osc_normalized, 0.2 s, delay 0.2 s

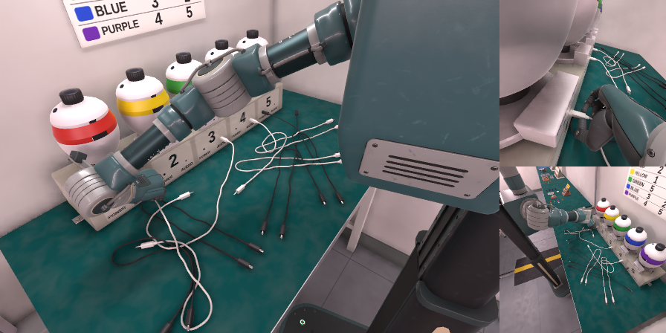R 573 -8 35, 38 -24 -90, -34 -93 10, 4, tips 16 33 106, 18 60 109, 7 45 63, -10 44 56, -22 42 51. Base. Camera 92 348 538, 34 -70 -62, -91 -41 -3

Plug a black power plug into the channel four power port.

[-0.217, 0.060, 0.109, 0.000, 0.000, 0.000, 0.78, 0.003, 0.006, 0.003, 0.000, -0.009, -0.004, 0.000, -0.006, 0.021, 0.001, -0.006, 0.028, 0.003, -0.006, 0.010, 0.000, 0.000, 0.000]
